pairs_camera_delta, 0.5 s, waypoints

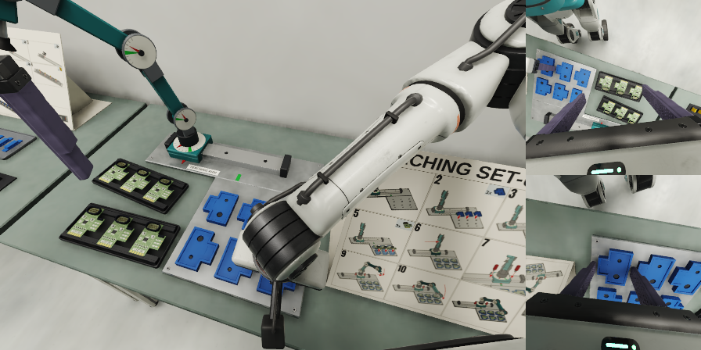R 33 194 451, 6 50 86, -96 -21 19, 78. L -297 0 277, 0 66 75, -98 14 -12, 128. Base. Head -7 49. Camera 503, 0 -66 -75

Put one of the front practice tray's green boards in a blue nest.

R: position x=+31 y=-68 z=-49 rotation rx=+0.0 ry=+0.1 rz=+0.0 | L: position x=-20 y=+38 z=+113 rotation rx=-0.1 ry=-19.7 rz=-22.6 grip=-59 | head pan=-0.1 tilt=-0.1
